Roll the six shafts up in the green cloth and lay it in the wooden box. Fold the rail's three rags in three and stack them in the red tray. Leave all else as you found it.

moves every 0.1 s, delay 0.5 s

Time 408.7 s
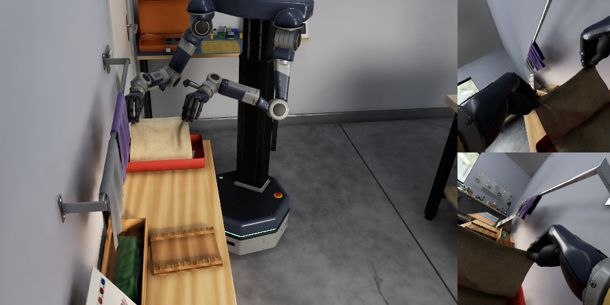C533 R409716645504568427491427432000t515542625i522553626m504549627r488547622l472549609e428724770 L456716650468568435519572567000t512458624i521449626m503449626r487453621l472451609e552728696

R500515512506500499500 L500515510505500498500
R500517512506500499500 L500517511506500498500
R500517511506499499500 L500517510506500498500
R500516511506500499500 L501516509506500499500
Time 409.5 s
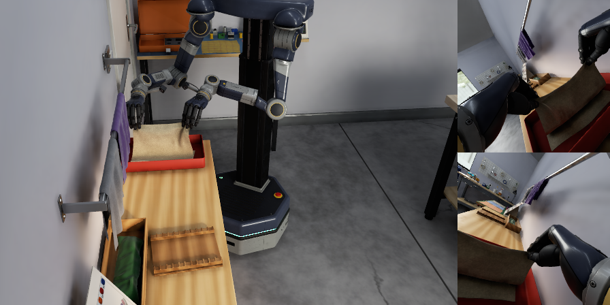C533 R407730657506579438490439421000t515542625i522553626m504549627r488547622l472549609e434727778 L455730662471579446521561576000t513458624i521449626m503449626r487453621l472451609e551729701

L501502502
hold
hold
hold
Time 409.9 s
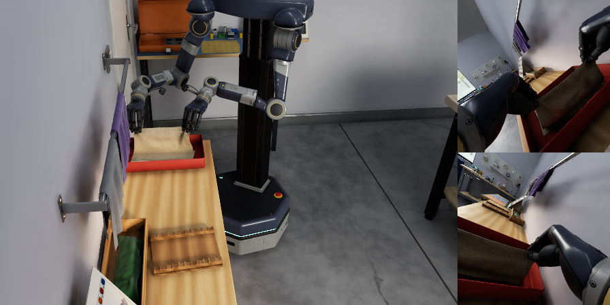C533 R407736661507582444489445417000t515542625i522553626m504549627r488547622l472549609e436728779 L455736665472582451522555580000t513458624i521449626m503449626r487453621l472451609e551730702

hold
R502502497502500500500 L502502497502500500500
R502505493505500499500e485494496 L502505492505500499500
R502508488507500499500 L502508486507500498500
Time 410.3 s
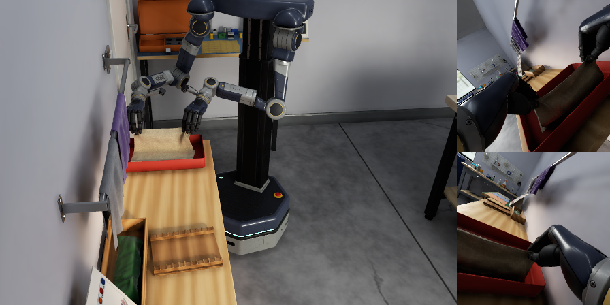C533 R407737661507583444489445417000t515542625i522553626m504549627r488547622l472549609e437728779 L455737665473583451522555581000t513458624i521449626m503449626r487453621l472451609e551730702

R502510484509500499500 L502510482509500498500
R503511483510500499500 L502512482510500497500e500496490
R502511484510500499500 L503512482510500497500e499495489
R502511485510500498500 L503511484510500497500
R502511486510500498500 L503511485510500497500
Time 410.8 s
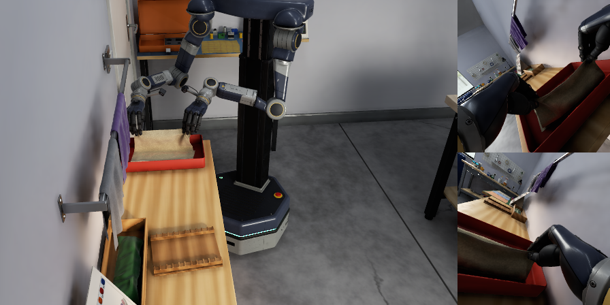C533 R407738660507585447489448415000t515542625i522553626m504549627r488547622l472549609e434727778 L455738664473585454523552583000t513458624i521449626m503449627r487453621l472451609e551730702

R502511486511500499500 L502512485510500497500
R502511486511500499500 L502512485511500497500
R502510487511500499500 L502510487511500497500
R502509489510500499500 L502509489509500497500
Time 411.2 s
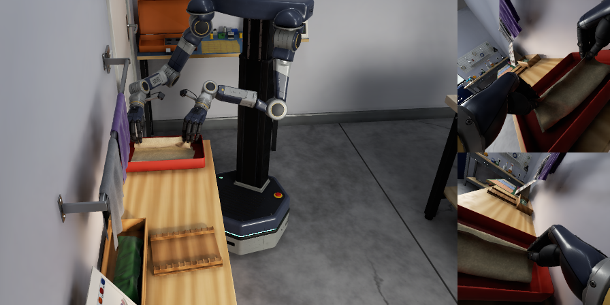C533 R408745652509592462488463408000t515542625i522553626m504549627r488547622l472549609e423721769 L456744655477592469525537590000t513458624i521449626m503449627r487453621l472451609e551728698

R502506493507500499500 L501507492507500498500
R502504496504500500500 L501504495505500499500
L501501498
R501499500
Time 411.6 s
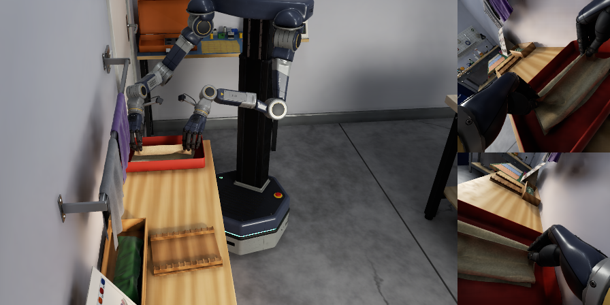C533 R409750647512597478487480403000t515543625i522553626m504549627r488547622l472549609e418714758 L456750649481597484526520594000t513458624i521449626m503449627r487453621l472451609e549726693

R501499500500500500500
hold
hold
hold
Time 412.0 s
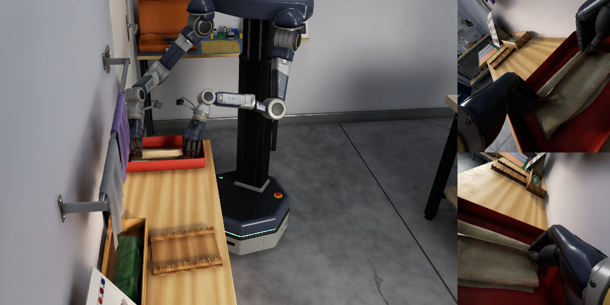C533 R409753644513598488487489401000t515543625i522553626m504549627r488547622l472549609e416712753 L457753646484599494527510596000t513458624i521448626m503449627r487453621l472451609e548724691

hold
hold
hold
R501499501
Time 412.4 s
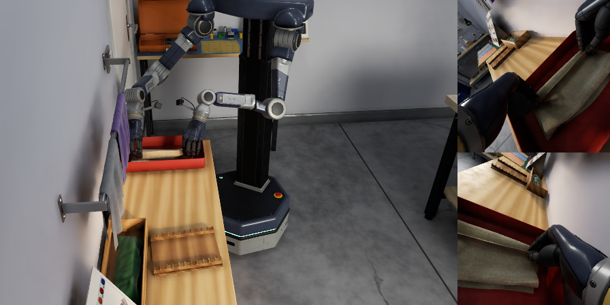C533 R409753644513598488487489401000t515543625i522553626m504549627r488547622l472549609e416711753 L457753646484599494527510596000t512458624i521448626m503449627r487453621l472451609e548724691

hold
Rt501514495i499491497m501495497r500501500l500501500 Lt504487495i500508497m502506497r500498500l500499500
R501499500501500500500t501504498i499499498m500503498r499507500l498507501 Lt503497498i500500499m501499498r500492501l499494501
Rt500491500i499508500m500508498r500513501l499514500 L501499499501500500500t503509500i500490501m501491499r500488501l499486501
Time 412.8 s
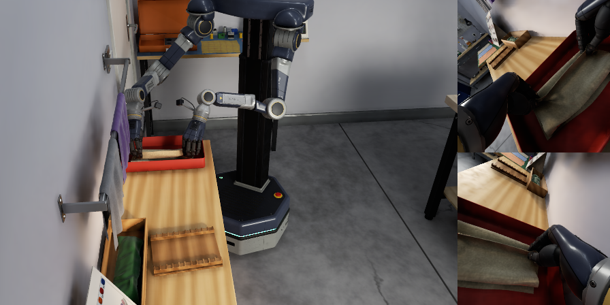C533 R409753644513598488487489401000t515543625i522553626m504549627r488547622l472549609e416711753 L457753646484599494526510596000t512458624i521449626m503449627r487453621l472451609e548725691

R501499499501500500500t500485500i499507498m500512499r500514500l500516500 Lt502514501i499486501m500487500r500488500l500487500
R502499498501500500500t500484500i500511499m500512499r501508499l501510500 L501499499501500499500t502515501i500486500m500487500r501493499l501491500
R502498497502500500500t500492500i500507500m500509500r500507499l501506499 L501499499502500499500t500508500i500494499m500493500r500492500l501494499
R501497495m500504500l501503499 L501498498i500499499m500498499l501495500
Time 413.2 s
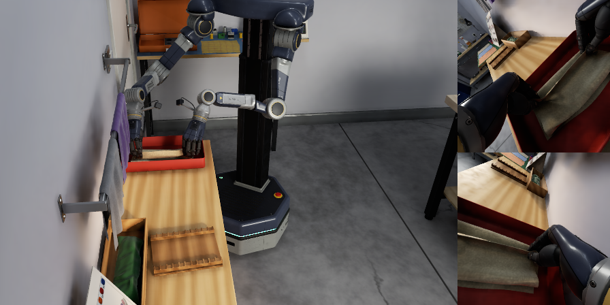C533 R409753644513598488487489401000t515543625i522553627m504550627r488548622l472550609e416711752 L457753646484598494526510596000t513458624i521449626m504449627r487452621l472450609e548725691

R501496494 L502496497501500500500t500499500r500496500
R502495493 L502495496t500499500l500499500
R502493492 L502493495
R502491492499500500500 L502491495498500501500
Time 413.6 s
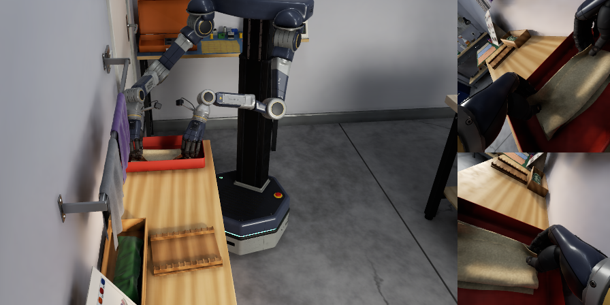C533 R409753643513599490487491401020t515529624i521564625m504563625r488562621l472566610e416710751 L457753646485599496527508596022t515471625i521434626m504435626r488439621l472436610e547724690

R502489494497500500500 L502489495497500501500
R502486498496500501500 L501487497496500501500
R501483502494501501500 L501484501495500502500
R501482504492501501500e498504512 L501481505492500502500
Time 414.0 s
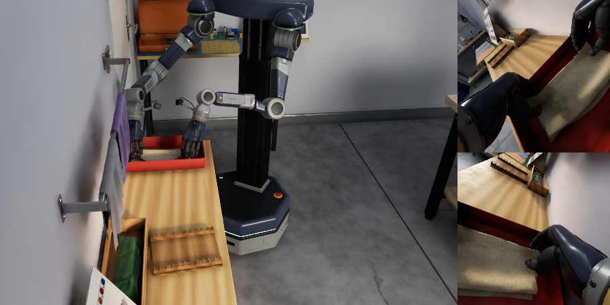C533 R409752640513599491487493401023t515528624i521566626m504566625r488566621l472568609e415708747 L457752644485599497527507596023t515472624i521434625m504434625r488434621l472432609e547723689

R501481506490500502500 L501480508490500503500
R501479508488499502500 L501479510489500504500e504503503
R500479510488500502500 L501479511488500504500e504502503
R500479511488500502500 L500479513488500504500
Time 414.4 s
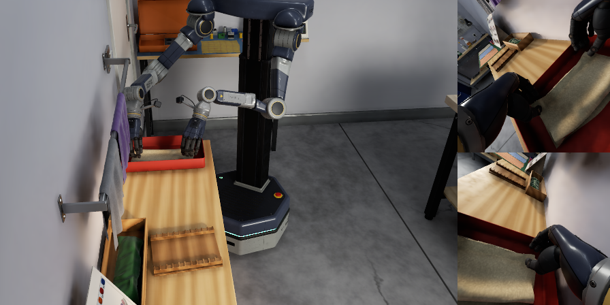C533 R410747637512598486487488402023t515528624i521566626m504566625r488566621l472568609e415708748 L457747642484598492526512596022t515472624i521434625m504434625r488434621l472432609e547723689

R500479514487500502500 L500480516488500503500
R500479518487500501500 L500480519487500503500
R500479522486500502500 L499479522486500504500
R500480524486500502500 L499480524486500505500
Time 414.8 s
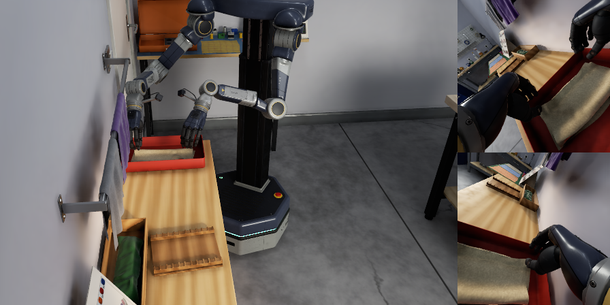C533 R409738640510595471488472405023t515528624i521566626m504566625r488566621l472568609e416713757 L457738645479595477526528593022t515472624i521434625m504434625r488434621l472432609e549724691

R500482524487500502500 L499482524487500504500
R499484520489499502500 L500485520489500503500
R500489515492499501500 L500489515492500502500
R500494509495500500500 L501494509496500502500
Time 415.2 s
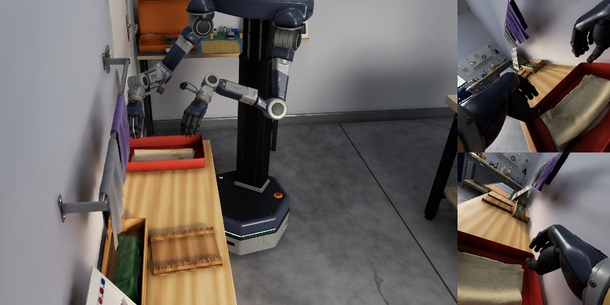C533 R409729646508588453488454412023t515528624i521566626m504566625r488566621l472568609e422720768 L456729651475588460524546585022t515472624i521434625m504434625r488434621l472432609e549726694

R501497504 L501497504
hold
hold
hold
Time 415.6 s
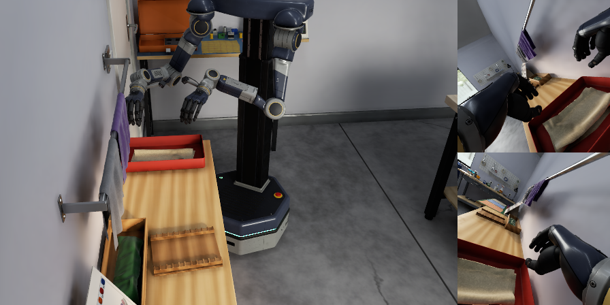C533 R408721654505577437490438422023t515528625i521566626m504566625r488566621l472568609e430725776 L455721660470578444521562575022t515472624i521434625m504434625r488434621l472432609e549727697

B500501499
B501504497
B503509494
B505515490
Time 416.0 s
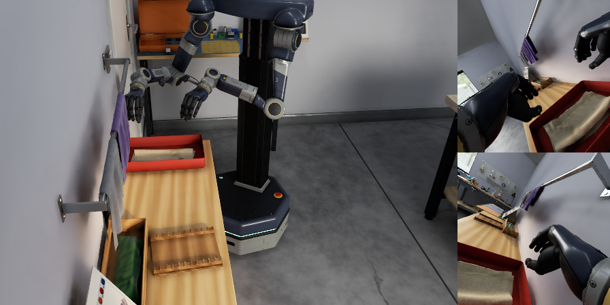C533 R408720656506576435490436424023t515528624i521566626m504566625r488566621l472568609e431726777 L455720661469576443520564574022t515472624i521434625m504434625r488434621l472432609e549727697

L502500499500500500500 B507520486
B508525483
B510530480
B511534476
L502499500 B513538473
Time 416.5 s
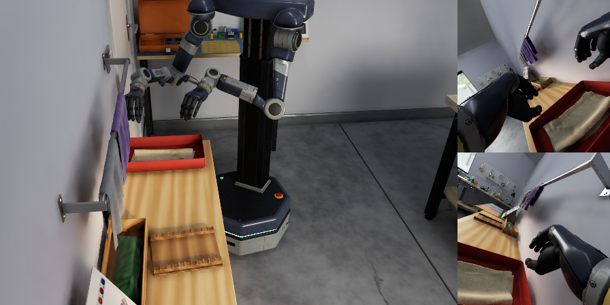C533 R408720656505576435488436424023t515528624i521566626m504566625r488566621l472568609e434725776 L455720661469576443521564574022t515472624i521434625m504434625r488434621l472432609e550728694

B515543470
B516547468
B517551465
B519554462
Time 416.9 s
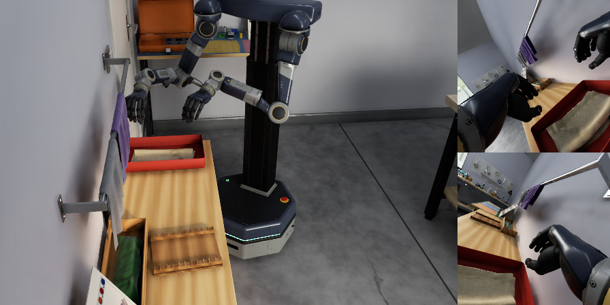C533 R411720653501576435484436425023t515528624i521566626m504566625r488566621l472568609e444725772 L458720656466576445526564572022t515472624i521434625m504434625r488434621l472432609e555727683

B520557460
B521560458
B522562457
B523564455
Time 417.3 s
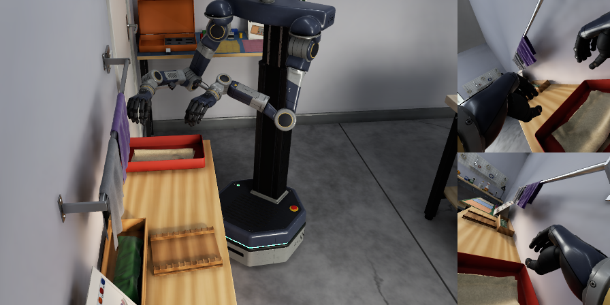C533 R414720650495576435477436427023t515528624i521566626m504566625r488566621l472568609e459725764 L462720647461576448532564570022t515472624i521434625m504434625r488434621l472432609e561727665

B524566454
B524568453
B525568452
B525569451
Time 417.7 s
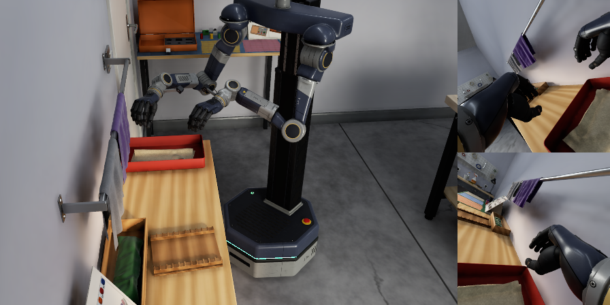C533 R418720645488576436470436430023t515528624i521566626m504566625r488566621l472568609e473725755 L466720638455576453540564566022t515472624i521434625m504434625r488434621l472432609e565727647

B525569451
B525569452
B525569452
B524568452
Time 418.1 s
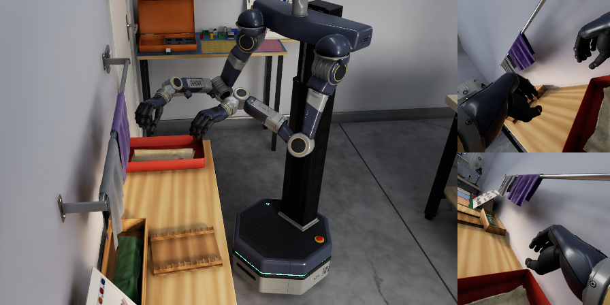C533 R423720638479576438460436435023t515528624i521566626m504566625r488566621l472568609e492725739 L468720624449576460548564560022t515472624i521434625m504434625r488434621l472432609e568727619

B524566453
B523565455
B522563456
B521560458
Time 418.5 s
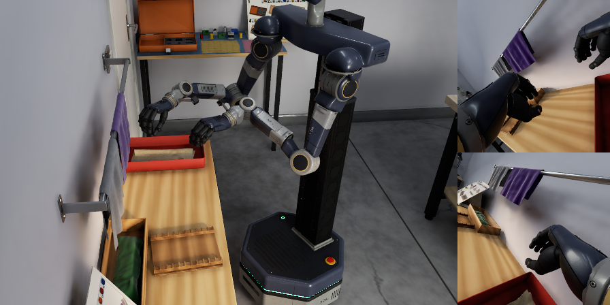C533 R426720629469576442450436442023t515528624i521566626m504566625r488566621l472568609e514725715 L469720608443576469558564551022t515472624i521434625m504434625r488434621l472432609e566727583

B520558460
B519555462
B518551464
B517548466
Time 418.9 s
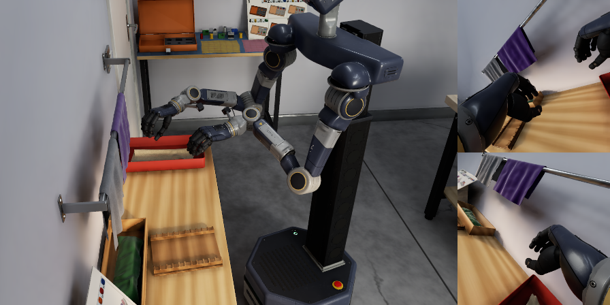C533 R428720621461576447442436450023t515528625i521566626m504566625r488566621l472568609e527725694 L468720594439576477564564542022t515472624i521434625m504434625r488434621l472432609e561727556

B515544469
B514540472
B512535476
B510531479
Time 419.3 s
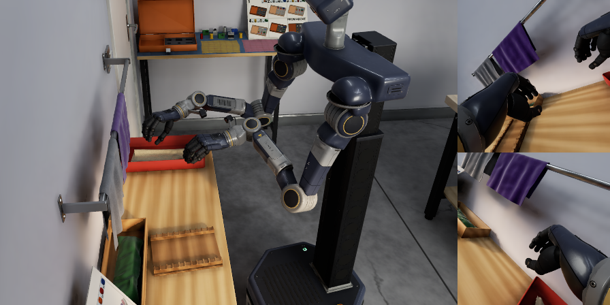C533 R429720614455576453436436457023t515528624i521566626m504566625r488566621l472568609e536726675 L465720582437576485569564534022t515472624i521434625m504434625r488434621l472432609e553727534

B508526482
B507521485
B505516489
B504511492
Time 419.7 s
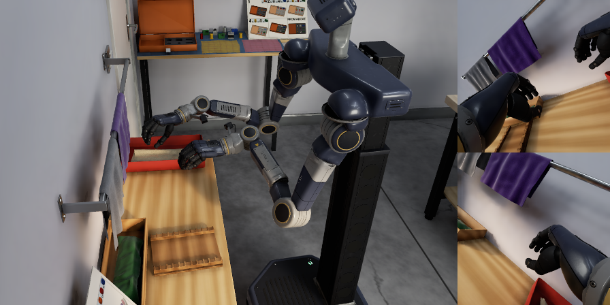C533 R429720609451576457433436463023t515528625i521566626m504566625r488566621l472568609e541726661 L462720574436576491572564528022t515472624i521434625m504434625r488434621l472432609e545727519

B502506496
hold
hold
hold
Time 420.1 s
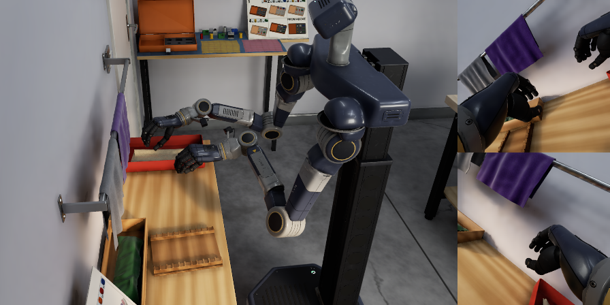C533 R429720606449576459431436467023t515528625i521566626m504566625r488566621l472568609e543726653 L460720569435576494573564524022t515472624i521434625m504434625r488434621l472432609e541727511

hold
hold
R501498496500501502500t500497500i500503500m500504500r500504500l500503500 L499499496499500501500t500505500i500496500m500496500r500496500l500495500
R502497493501502503500t500488500i500512500m500512500r500511500l500512500 L498497492498501503500t500513500i500488500m500487500r500489500l500487500
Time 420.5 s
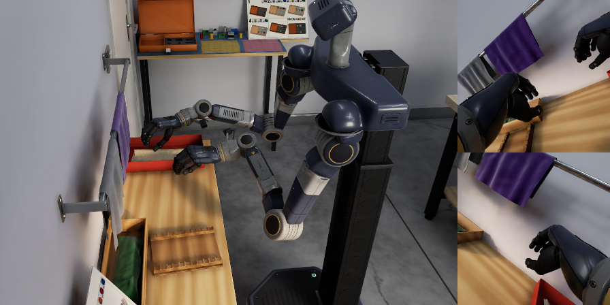C533 R429720605448576460431436468023t515528625i521566626m504566625r488566621l472568609e543726652 L459720568435576494573564523022t515472624i521434625m504434625r488434621l472432609e540727509

R503496489501503505500t500487500i500513500m500513500r500511500l500513500 L496496487497501505500t500513500i500487500m500487500r500489500l500487500
R504494484501504508500r500509500 L494494481496501506500r500491500
R504492480502505511500 L491493476494502508500
R504491477503506513500 L489492473493503511500
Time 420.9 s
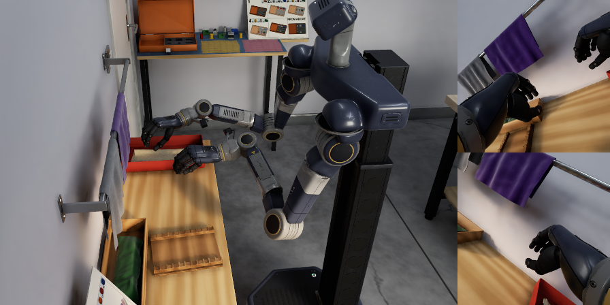C533 R429720606448576460431435468023t515528624i521566626m504566625r488566621l472568609e543726651 L459720569435576494573564523023t515472624i521434625m504434625r488434621l472432609e540727509

R505491476503506514500 L488491470492503512500
R505490475503507515500 L487491469491502513500e527505490
R505490474503507516500 L487491469491502513500e524504492
R504490475502506516500 L487491471492503513500
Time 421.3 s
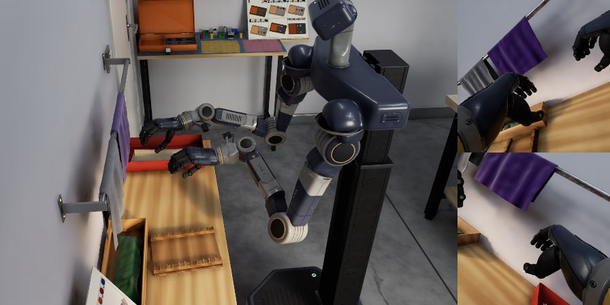C533 R429718600439571464436429470049t515515625i521579626m504579625r487578621l472581609e547729645 L456717562429570491568571518049t515485624i521421625m504421625r488422622l472419609e547730505

R503492480502506514500 L488492475493503512500
R503493483502505512500 L490494480493503510500
R503494483502504511500 L491494481494502509500
R503493483502504513500 L490493479493502511500
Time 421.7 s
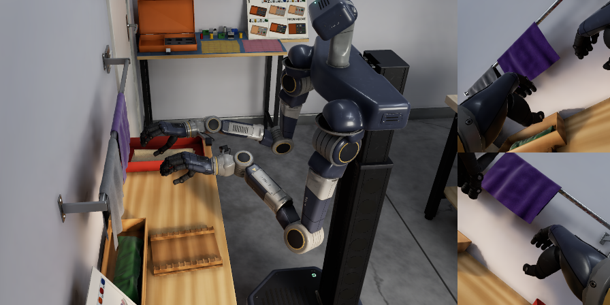C533 R431713590422557473449418473050t515514624i521579626m504579625r487580621l472582609e553733633 L450713549418555486555583505050t515485624i521421625m504421625r488421622l472418609e559732501

R504493481502505515500 L489492478492503513500
R503492484502505516500 L489492479492503513500
R502493486502504515500 L490493483492503513500
R501493490502502514500 L491494488493504513500
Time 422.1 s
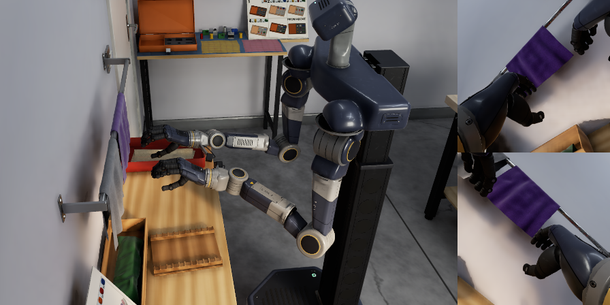C533 R431709582410540482465410474050t515514624i521579626m504579625r487580621l472582609e556734624 L445710538409539484541591493050t515485624i521421625m504421625r488421622l472418609e564732499

R500494495502501514500 L493494493494504513500
R499495498503499514500 L495494497494504512500
R498495500503498513500 L496495499495504512500
R497496501502496513500 L496496499495504512500
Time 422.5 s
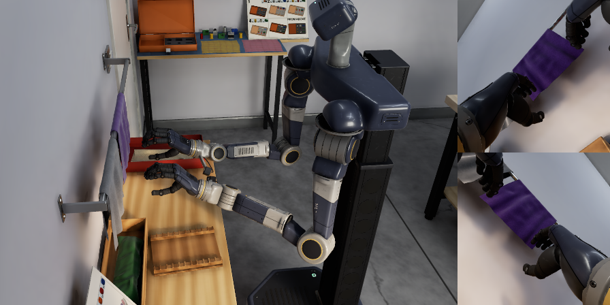C533 R432706575403520489484405473050t515514624i521579626m504579625r487580621l472582609e554734623 L440706529403520484523595480050t515485624i521421625m504421625r488421622l472418609e559728486

R496496501503496513500 L495496500495505513500
R496496501503495513500 L495496499495505513500
R496496501503494513500 L496496499495505512500
R496497501503494512500 L497496500495505511500
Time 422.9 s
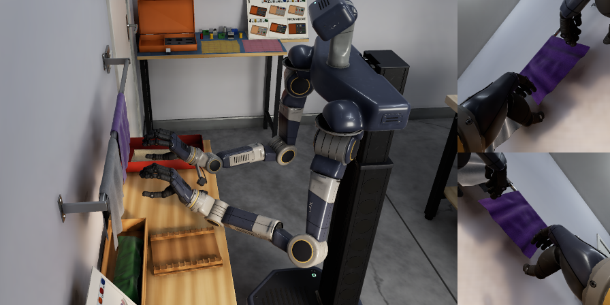C533 R432703573400499490504405470050t515514624i521579626m504579625r487580621l472582609e548734624 L436703526401500489503595470050t515485624i521421625m504421625r488421622l472418609e550721477

R495497501503495511500 L498496500495504511500
R496497501503496510500 L498497499496503510500
R497497500502496508500 L498497499497503508500
R498497500501497506500 L499498499498503505500
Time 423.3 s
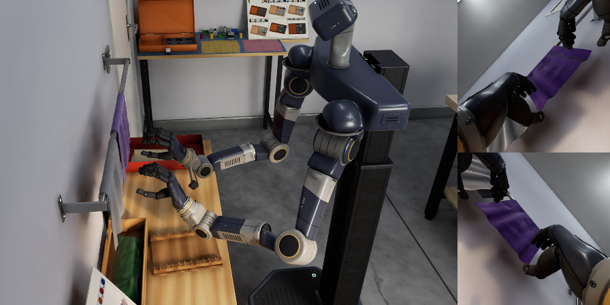C533 R430700573403480483524409467050t515514624i521579626m504579625r487580621l472582609e540732626 L434701526402480497483591463050t515485624i521421625m504421625r488421622l472418609e541715475

R499498501501498504500 L500498500499502503500
hold
hold
hold
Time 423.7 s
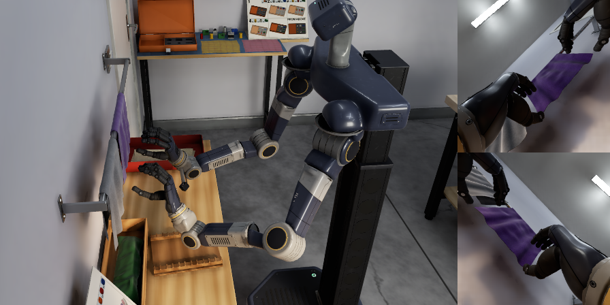C533 R428699572409466475541415466050t515514624i521579626m504579625r487580621l472582609e531728628 L433699526406466505467585458050t515485624i521421625m504421625r488421622l472418609e534711476

hold
hold
R500499501
R500499502 L501499501
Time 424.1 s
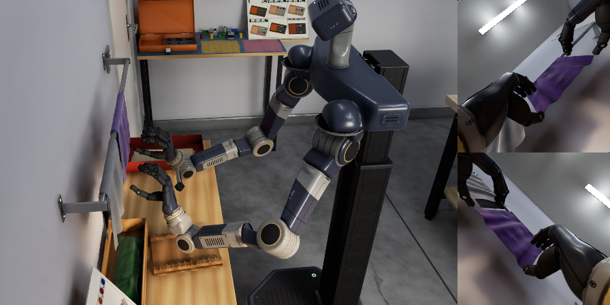C533 R427698572412462472546418466050t515514624i521579626m504579625r487580621l472582609e528727628 L432698526408462508462582458050t515485624i521421625m504421625r488421622l472418609e532710476

hold
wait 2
R498500500 L498499500
R494499499 L495499500
R489498499 L491499499
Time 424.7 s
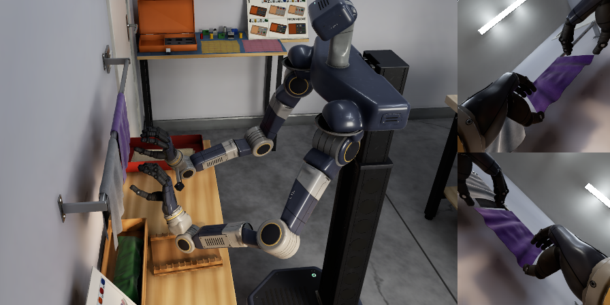C533 R427698573412462472546418466050t515514624i521579626m504579625r487580621l472582609e528727628 L432699526408462508463583458050t515485624i521421625m504421625r488421622l472418609e532710476

R485498499 L488499499
R483499499 L486498499
R483498498 L486498499
R486498499 L488497499
R490497499 L491497500
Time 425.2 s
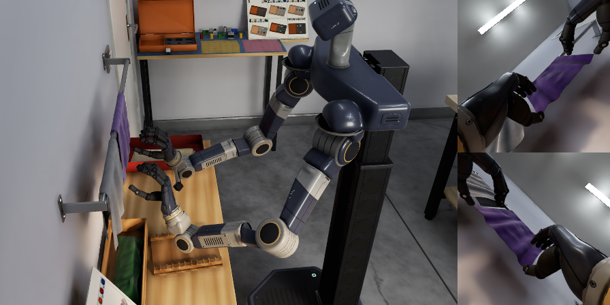C533 R425698572412462472546418466050t515514624i521579626m504579625r487580621l472582609e525726627 L430698526408462508463583458050t515485624i521421625m504421625r488421622l472418609e530709477

R495496499 L495496500
R497494500 L498494500
R499494501 L499494500
R500495501 L500495500
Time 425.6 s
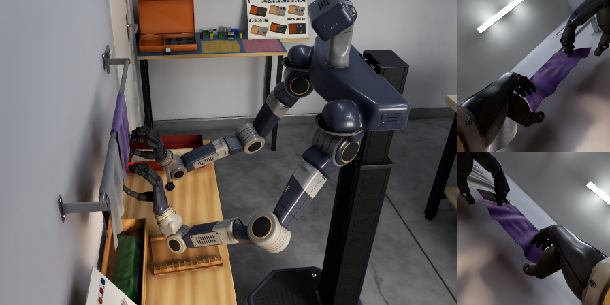C533 R417698572412462472546418467050t515514624i521579626m504579625r487580621l472582609e517721625 L424698525408462508462583458050t515485624i521421625m504421625r488421622l472418609e525707481

R501497500
R501498500 L501498500
hold
hold
